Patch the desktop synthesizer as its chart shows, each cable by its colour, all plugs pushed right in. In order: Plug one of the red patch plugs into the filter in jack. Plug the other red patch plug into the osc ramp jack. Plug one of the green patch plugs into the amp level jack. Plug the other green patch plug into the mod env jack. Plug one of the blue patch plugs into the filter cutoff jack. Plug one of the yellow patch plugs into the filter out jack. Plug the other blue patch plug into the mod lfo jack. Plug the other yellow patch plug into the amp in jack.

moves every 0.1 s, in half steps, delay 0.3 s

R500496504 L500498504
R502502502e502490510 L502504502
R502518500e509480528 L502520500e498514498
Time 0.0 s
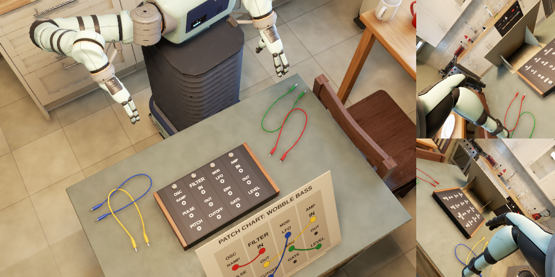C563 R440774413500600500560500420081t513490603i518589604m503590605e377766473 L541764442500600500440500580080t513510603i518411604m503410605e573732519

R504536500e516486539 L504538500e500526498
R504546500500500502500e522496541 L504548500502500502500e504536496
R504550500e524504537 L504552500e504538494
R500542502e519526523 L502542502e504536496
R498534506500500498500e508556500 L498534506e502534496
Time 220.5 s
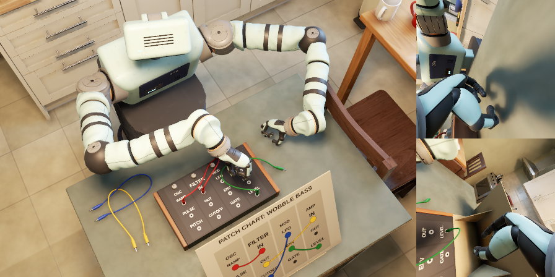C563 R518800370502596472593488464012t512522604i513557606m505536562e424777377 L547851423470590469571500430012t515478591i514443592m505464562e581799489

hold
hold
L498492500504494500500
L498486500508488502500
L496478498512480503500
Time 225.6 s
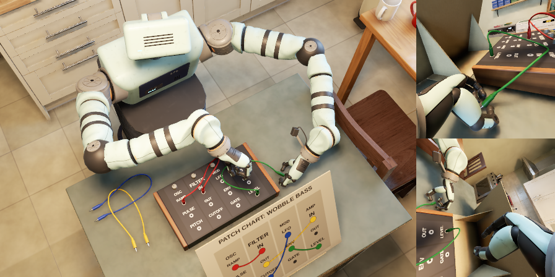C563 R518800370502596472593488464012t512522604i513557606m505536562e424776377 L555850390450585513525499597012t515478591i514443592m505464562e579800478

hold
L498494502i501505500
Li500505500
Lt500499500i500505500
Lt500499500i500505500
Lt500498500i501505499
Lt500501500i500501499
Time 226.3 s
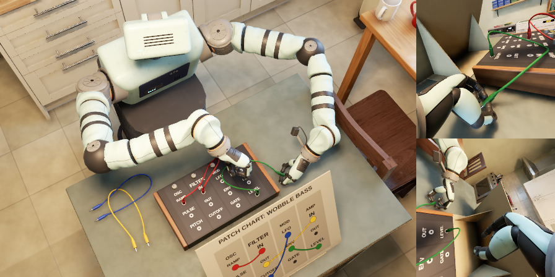C563 R518800370502596472593488464012t512522604i513557606m505536562e424776377 L555850390450585513525499597003t515472590i515450592m505464562e579800478

Lt500498499i500503498m500500499
Lt500497498i500503498m500500497
Lt501495498i501504498
Lm500500497
Lm500500497
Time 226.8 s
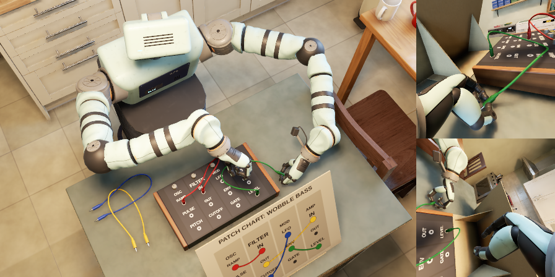C563 R518800370502596472593488464012t512522604i513557606m505536562e424776377 L555850390450585513525499597001t515473590i515453592m505464562e579800478

Lt500496499
Lm500500497
hold
hold
Lm500499499
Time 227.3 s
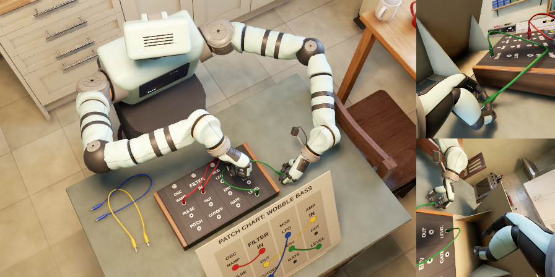C563 R518800370502596472593488464012t512522604i513557606m505536562e424776377 L555850390450585513525499597000t515471590i516454592m505464557e579800478

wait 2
L496492500t501494497i501506497m500499499
L496488502
L496482502
L498476502i501506497m500500499
L498474502t501493497
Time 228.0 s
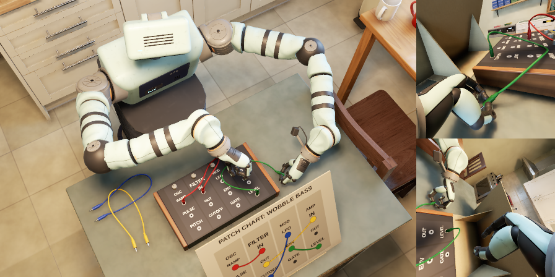C563 R518800370502596472593488464012t512522604i513557606m505536562e424776377 L555849390450585513525499597001t515471590i516454592m505462554e579800478

L498476502
L498484500
L498492500
L496496502
hold
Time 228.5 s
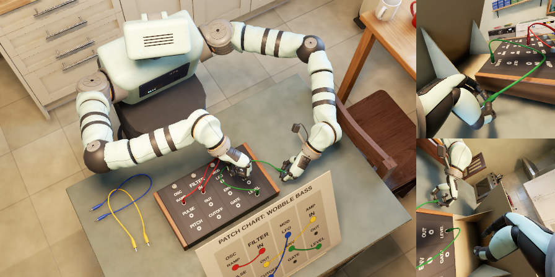C563 R518800370502596472593488464012t512522604i513557606m505536562e424776377 L555844390450585513525499597000t515471590i516454592m505462553e579798479

hold
R500488508498504498500 L494482500500502504500
R501478518496510496500 L490464500502502508500
R505466530496520492500 L482448499505502516500
R508456538494526490500 L472436499509502526500
R510454542494526492500 L462434496511502531500
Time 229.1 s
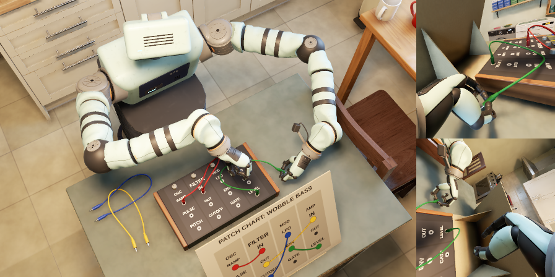C563 R518799371502596471592487463012t512522604i513557606m505536562e424776378 L555843390449585514525500597000t515471590i516454592m505462553e579797479

R512460545494528492500 L454440494511502532500
R512476547492528490500 L448446494511502532500
R512490551492526490500 L442450495511502532500
R512500553494524492500 L436456495511502532500
R510506552494524492500 L432462495510502534500
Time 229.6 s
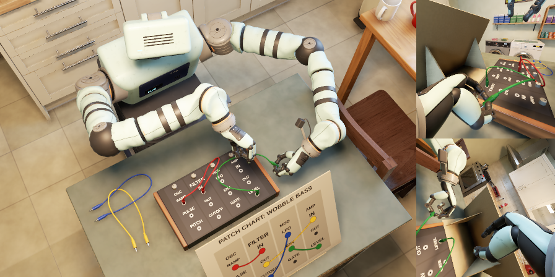C563 R521789381502594467580478444012t512522604i513557606m505536562e431765386 L546827389431569521527498596000t515471590i516454592m505462553e577796475

R506512542496520494500 L430470497511502532500e495514484
R503518530496514494500 L434478499509502528500e495514484
R497528514498508496500 L446488500507500522500e497516488
R492534502 L460494500503500514500
R490538496 L478498501502500506500
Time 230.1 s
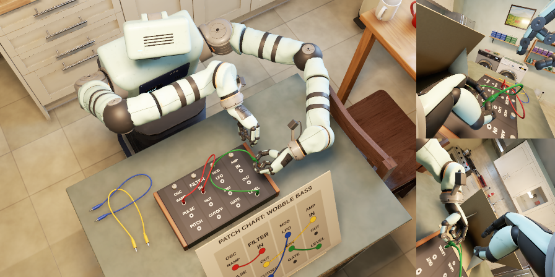C563 R525790394501592461563469429012t512522604i513557606m505536562e440757398 L529816388414542529530497595000t515471590i516454592m505462553e576797471

R492536496
R492526496
R494516498
R496506500
R496500502
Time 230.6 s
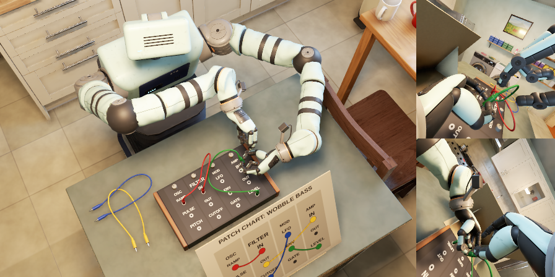C563 R524800394502592460560467427012t512522604i513557606m505536562e442758397 L520814387410531530531497595000t515471590i516454592m505462553e575800469

hold
hold
R492500496498500498500
R488504489498500494500
R483510485498500490500
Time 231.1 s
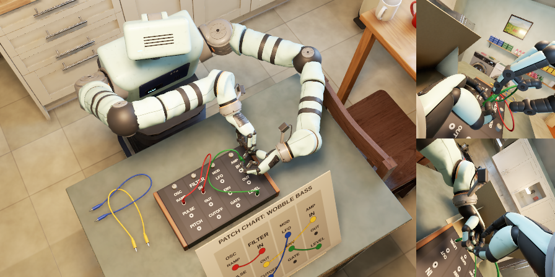C563 R524803394501592460560467427012t512522604i513557606m505536562e442759396 L520814388410531530531497595000t515471590i516454592m505462553e575800469

R481512481498500490500
R483510483498500494500
R486506489
R490504494500500498500
R494500496
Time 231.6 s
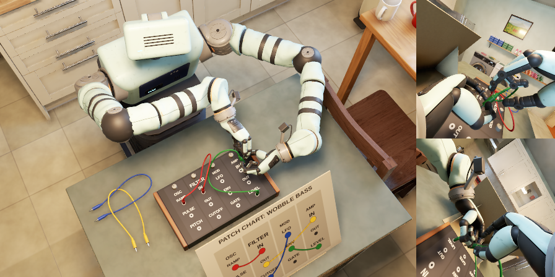C563 R521806390507591459558462428012t512522604i513557606m505536562e438761393 L520814388410531530531497595000t515471590i516454592m505462553e575800469

R494500498
R496498500
hold
hold
hold
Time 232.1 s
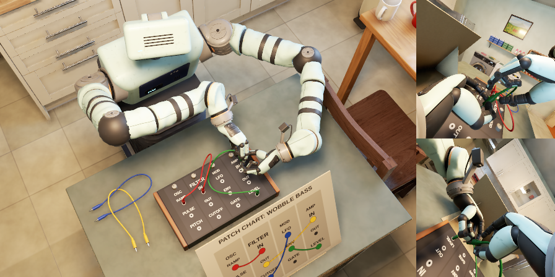C563 R519807388508591459558462428012t512522604i513557606m505536562e436762391 L520814388410531530531497595000t515471590i516454592m505462553e575800470

hold
R498498504t500504501i500494500
hold
Rt500504500i500494500
Rt500506500i500493500
Rt500506500i501494500
Rt500505500i501493500
Rt500506500i501493499
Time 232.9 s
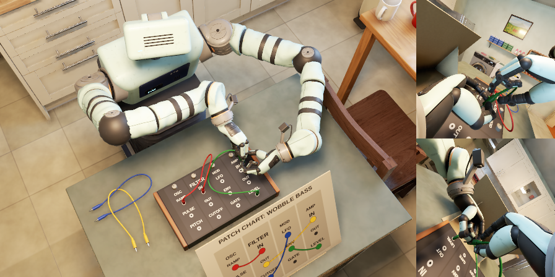C563 R520807389508591459558462428006t513526605i513551606m505536562e436762391 L520814388410531530531497595000t515471590i516454592m505462553e575800469

Rt501504499i501495499
Rt501509497i502490497m500500498
Rt501511496i502489496m500500497
Rt501511497
Rm500500497
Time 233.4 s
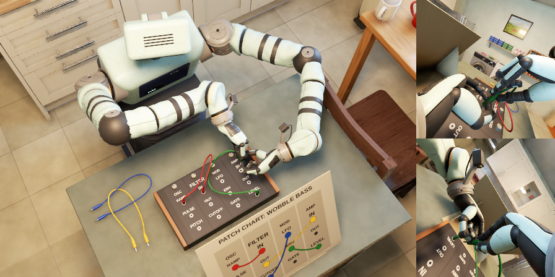C563 R520807389508591459558462428000t512530606i514546606m505536562e436762391 L520814388410531530531497595000t515471590i516454592m505462553e575800469

Rm500500497
hold
Rm500500497
Lt501495498i500505498
Lt500498499i500502499
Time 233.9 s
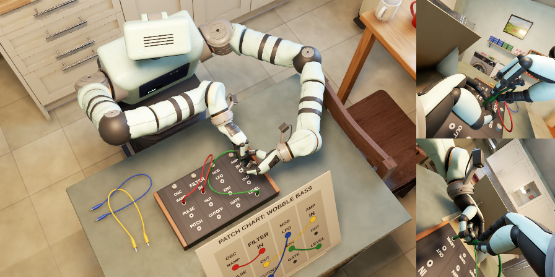C563 R520807389508591459558462428000t513530605i514545606m505536558e436762391 L520814388410531530531497595000t515471590i516454592m505462553e575800470

Lt500501500i500499500
Rm500501499 Lt500501500
Lt500502500i500498500
Lt500503500i500497500
Lt500506501i500493500m500500501
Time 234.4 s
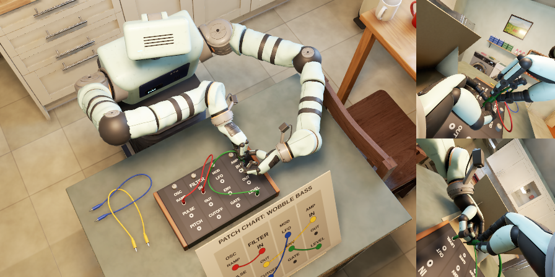C563 R520807389508591459558462428000t512530605i514545606m505536555e436762391 L520814388410531530531497595002t515472590i516453592m505462553e575800470

Lt499509500i499489499m500501505
Lt499506500m500502506
Lt499502500m500501506
Li499498500m500500505
Li499500500
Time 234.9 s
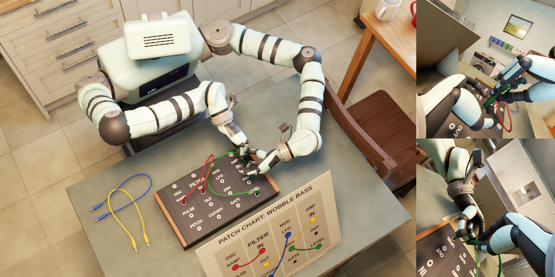C563 R520807389508591459558462428000t512530605i514545606m505537554e436762391 L520814388410531530531497595013t514479591i515444592m505463556e575800469

hold
Lm500500501
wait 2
L502494500
L508492498
L518490495
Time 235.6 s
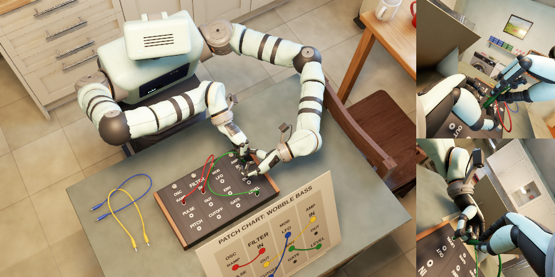C563 R520807389508591459558462428000t512530605i514545606m505537554e436762391 L520814388410531530531497595015t514480591i514441591m505464562e575800469

L527490489498498502500
R494498494500500506500 L529494479496496506500
R491500482501502514500 L527500469492492510500
R486502465503502522500 L528508459487486513500
R484506453503500528500 L526512451485482517500
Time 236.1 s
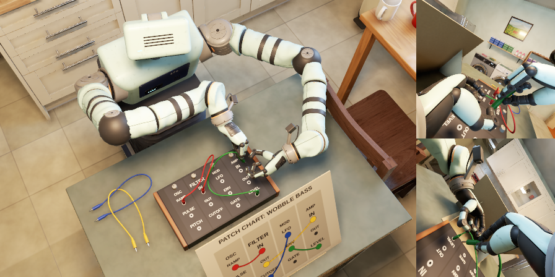C563 R520807388508591458558462428000t512530605i514545606m505537554e436762391 L526813385409530529530498595015t514480591i514441591m505464562e575800469

R482514451503502532500 L524516451483480519500
R484522453504502534500 L522514455485480519500
R488534461503502532500 L518510465487486515500
R489546471503502528500 L509506478492490510500
R491546484501500518500 L502500490
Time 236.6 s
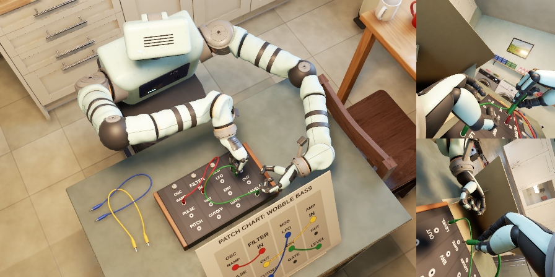C563 R516811377484591461564480426000t512530605i514545606m505537554e436764389 L534816372403519513515514598015t514480591i514441591m505464562e572809463

R494542496500500510500 L498498498498498502500
R496528500500500504500 L496496502
R498516500
hold
R496500502
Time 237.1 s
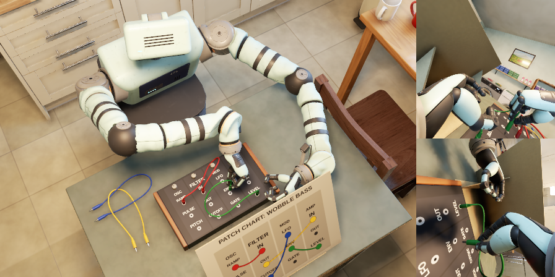C563 R513823372466587463566494425000t512530605i514545606m505537554e441770387 L536817367401512506508520598015t514480591i514441591m505464562e570814460

hold
hold
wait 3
L494496504
hold
hold
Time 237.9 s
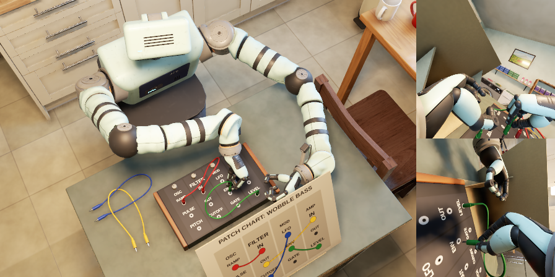C563 R513824372467587463566494425000t512530605i514545606m505537554e441772387 L536817367401512506508520598015t514480591i514441591m505464562e570814460

hold
R498498502
R498502500500500498500
R496506500502500496500
R496506500
R498506502500500498500
R498506502
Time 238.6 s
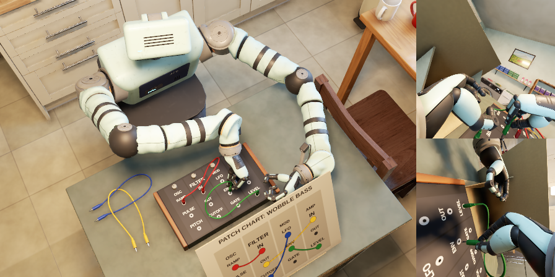C563 R514825372467587463566494425000t512530605i514545606m505537554e441772387 L536817368401512506508520598015t514480591i514441591m505464562e570814460

R496504502
hold
R498498500
R498498500
hold
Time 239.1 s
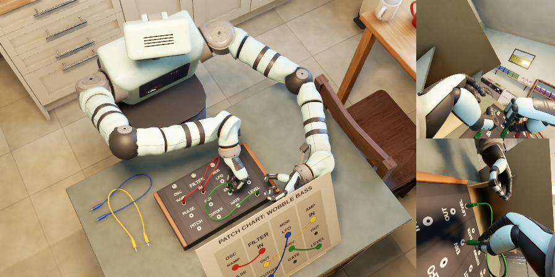C563 R514827372468588464566493425000t512530605i514545606m505537554e441773386 L536817368401512506508520598015t514480591i514441591m505464562e570814460

hold
R496498502
R496500502
R496504502
R496506502
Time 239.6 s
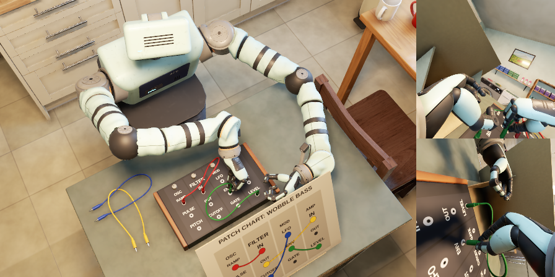C563 R514828372468588464566493425000t512530605i514545606m505537554e441773386 L536817368401512506508520598015t514480591i514441591m505464562e570814460

R498508500
R498510500
R496510500
R496510502
R496512502
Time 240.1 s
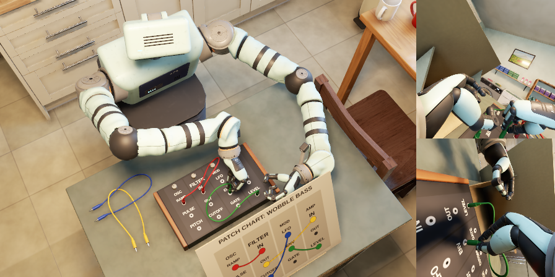C563 R514829372468588464566493425000t511531605i514545606m505537554e441774386 L536817368401512506508520598015t514480591i514441591m505464562e570814460

R496512500
R496514500
R496514500
hold
hold
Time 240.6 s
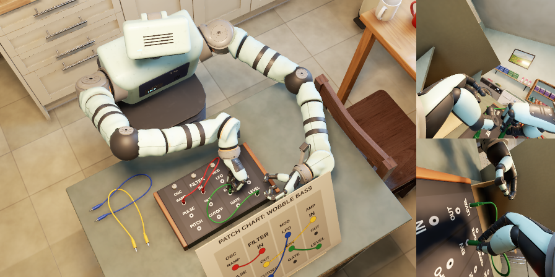C563 R514830372469588463566492425000t509531605i514545606m505537554e441775385 L536817368401512506508520598015t514480591i514441591m505464562e570814460

hold
R494500500t504508497i501492497m500500501 L498492502496500496500t500499499i500501500
R494496500t503502499i499500499m500499504 L498486502492502490500t501495498i501504499m500500499
R494496500t503494500i499509500m500500505 L496478506487502481500t500498499i500501500m500499500
Rt502492500i498512500m500500505 L496472510483504477500t501495499i501505499m500500499
Rt502491499i499512499m500500502 L495468514481504473500t500501500i500501500m500500501
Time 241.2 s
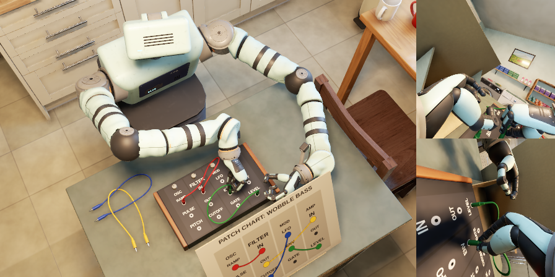C563 R514831372468588464566493425000t510531605i514545606m505537554e441775385 L536817368401514506509521597015t514480591i514441591m505464562e570814460

R498496504t501495500i500506500m500500503 L495468514479504473500t500497499i500505498m500500499
R502492506t500498500m500500503 L495468514477506473500t500502501i500498501m500500501
R506488508m500500503 L495470516479506473500t500502501
R509480516i500499500 L495472516479504473500
R513470521 L495472516477504473500
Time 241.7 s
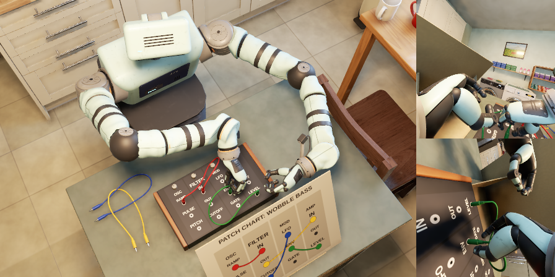C563 R513831372468588464566493425012t513522604i513557605m505537560e441775385 L536811370407535505518534592009t514476589i515446590m505464562e571807461

R509458518502502498500 L495472518479504471500
R501446514504502494500 L495470518479504471500
R482430503508504490500 L493472518479506473500
R462422494515506487500 L493472518479506473500
R442426487519508481500 L493474518479504473500
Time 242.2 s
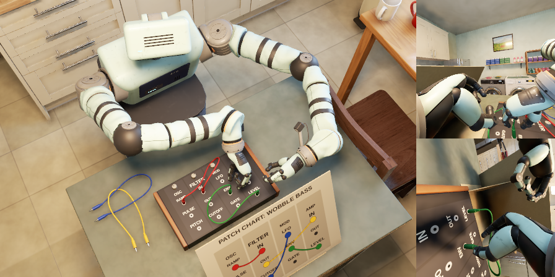C563 R516825376468588465566494425012t513522605i513557606m505537563e444771389 L536805374419559499532546583012t514478590i515443592m505463562e573800465

R427436483519508479500 L493474518479504473500
R419452478519508481500 L493474518479504473500
R417468478519508483500 L495476518481504475500
R435484483513508489500 L497482514487504481500
R456494490508506494500 L498486510491504488500
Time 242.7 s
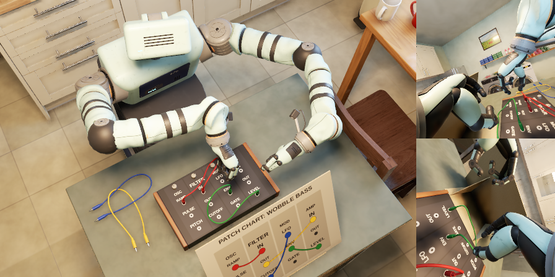C563 R506806374481596478561494421012t513522605i513557606m505537563e426763385 L536799378437577488548551571012t514478590i515443592m505463562e574793470

R478498495 L498492506494502494500
R492498500
hold
R498498502500500500500
hold
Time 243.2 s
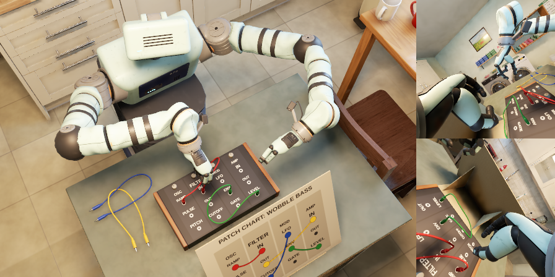C563 R491803370490599489556497417012t513522605i513557606m505537563e409763382 L536795380449583479558551563012t514478590i515443592m505463562e575789473

Rt500497501i499504501
Rt500487502i499515502
Rt500476501i499525500
Rt500473498i500526497
Rt501479496
Rt500488497
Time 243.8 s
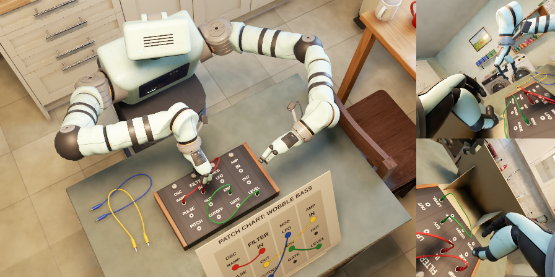C563 R491803370489599489556497417019t512518606i512562607m505537563e408763382 L536795380449583479558551563012t514478590i515443592m505463562e575789473

Ri501503499
hold
hold
hold
Lt500501502i499498503
Lt501507509i498490510
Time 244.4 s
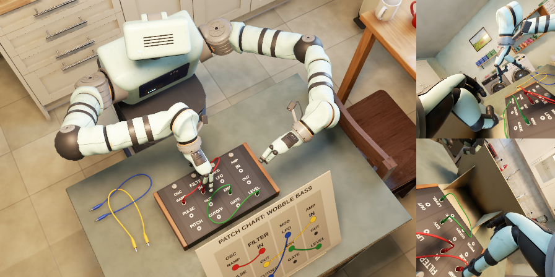C563 R491803370489599489556497417060t512489603i513587605m505537563e408763382 L536795380449583479558551563012t514478590i515443592m505463562e575789473

Lt501517513i498478513
Lt501525511i499476509
Lt499523505i500481502
Lt498517500
Li501494499
Li500497499
hold
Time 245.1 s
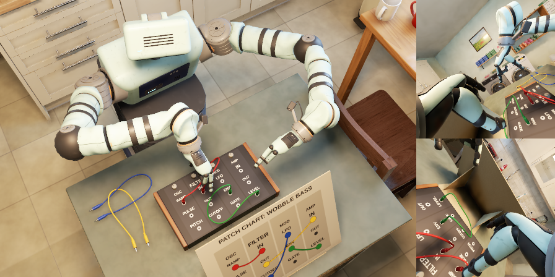C563 R491803370489599489556497417060t512489603i513587605m505537563e408763382 L536795380449583479558551563049t515502604i512417605m505463562e575789473

hold
hold
hold
hold
hold
hold
hold
hold
hold
hold
hold
hold
R498496502
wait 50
R480504497t500505501i499499500 Lt499496501i500503501
R458512494502500498500t500510500i499494500 Lt500489501i500513502
R432522489502500496500t501513496i500488493 Lt500484501i500517502
R411530484502502496500t500514488i500489490 L494496502t500487500i500514500
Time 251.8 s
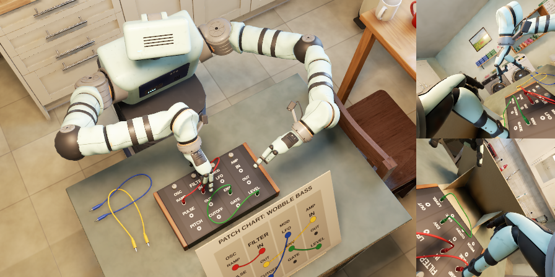C563 R491803370489599489556497417060t512489603i513587605m505537563e408763382 L536795380449583479558551563060t513510603i513411604m505463562e575789473

R401534484504502496500t500511488i500490487 L484496499498502498500t500489500i500511500
R399534484506502498500t500510491i500491492 L472494495496504498500t500487500i500511500
R399536482504502498500t501511496i501490496 L454492490492508498500t500486500i500512500
R399538482504502498500t501509498i501491499 L439490485488510495500t500489500i500510500
R401538482504502498500 L433490483486512495500t500496500
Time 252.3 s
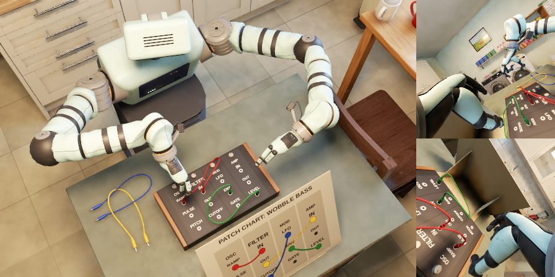C563 R473810367493599491555497417034t513507595i513571596m505537563e388770380 L535795380449584479559551563034t513493604i513430605m505463562e575789473

R401538484504502498500t500502500i501495500 L431490483486512495500t500497500
R403540484504502496500 L431490483486512495500t500500499i500502500
R403542484504502496500 L431488485486512495500t500493498i501508498m500500499
R405542484504502498500t500502500i500499500 L431488485486512495500t500499500i500502500m500500499
R407544486504502498500t501503500 L433490485486512495500t500493499i501507498m500500499
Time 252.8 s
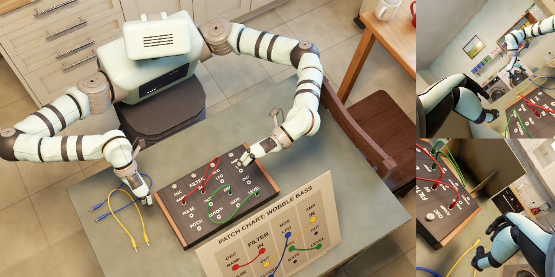C563 R445821362496600495554498416017t514518591i514559592m505537563e359780390 L519793375450583476566555551015t513480605i513442605m505463562e571789465

R411550486504502498500t500501499i500499499 L435492485486512497500t499502501i499496501m500500501
R421550486504502498500t500501499i500496499m500500499 L437490485486510497500t499501501m500500501
R442542489t500501500i500499500e478510535 L452492490490508498500t500503501
R464530494t500502499i500498499 L470494495492506498500
R484514499500500500500t500501500i500502500 L486496499
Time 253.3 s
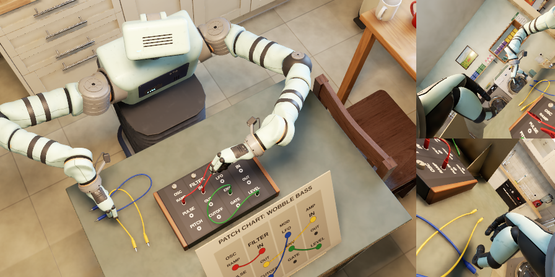C563 R419835357499600499553499415014t514521591i514557592m505537563e341785412 L500791370451582471574557536007t513475604i513448604m505464562e564789455

Rm500500501
hold
hold
hold
hold
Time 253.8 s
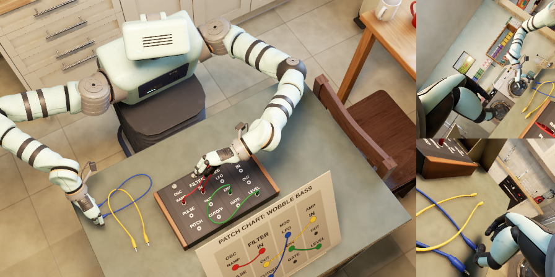C563 R410843355500600500552500415012t514522590i515556591m505537562e337787418 L492790368451581468576558529012t513478605i513444606m505463562e560789450

R502496504 L502496504
R504496504 L504496504
hold
L502498504
hold
hold
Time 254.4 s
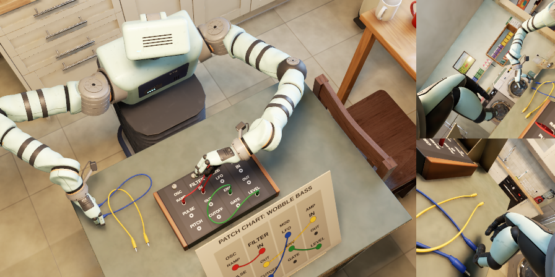C563 R410842355500600500552500415012t514522590i515557591m505537563e337787418 L493790368451581468576558529012t513478605i513444606m505463562e560789450

R502506504
R500516504
R500526502
R500532502
R500530504
R500524504
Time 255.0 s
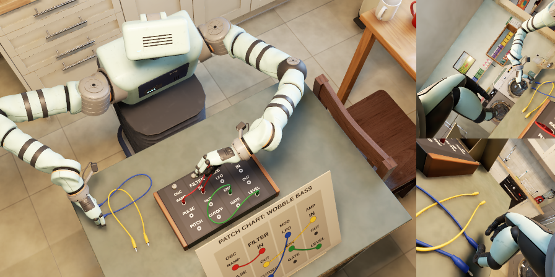C563 R410845356500600500552500415012t514522590i515557591m505537563e338787417 L493790368451581468576558529012t513478605i513444606m505463562e561789451

R500514504
R500506504
R500502502
hold
hold
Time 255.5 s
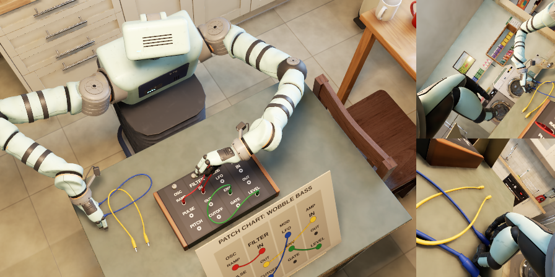C563 R410853356500600500552500415012t514522590i515557591m505537563e338786415 L493790368451581468576558529012t513478605i513444606m505463562e561789451

R500500502t501502500i500498501
Rt501504500i500496501
hold
Rt500503501i500496501
Rt500502501i500496501
Ri500496501
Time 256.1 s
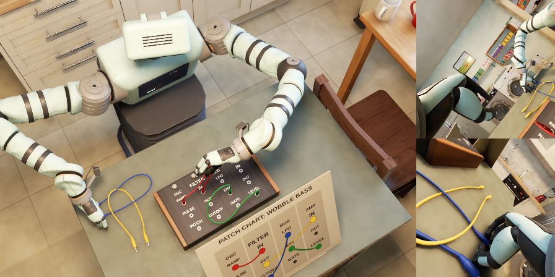C563 R410853355500600500552500415009t515524590i515555591m505537563e339786415 L493790368451581468576558529012t513478605i513444606m505463562e560789451

Rt500502500i500496501
Rt500502500i500496501
Rt500503500i500496501
Rt500501500i501496500
Ri500499499m500500499
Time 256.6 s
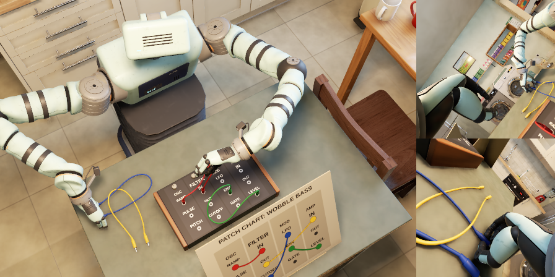C563 R410853356500600500552500415003t515527590i515549591m505537563e339786415 L493790368451581468576558529012t513478605i513444606m505463562e560789451

Rt500502498i500498498m500500497
Ri500498499
Rt500503499i500497499m500500497
Rm500500497
hold
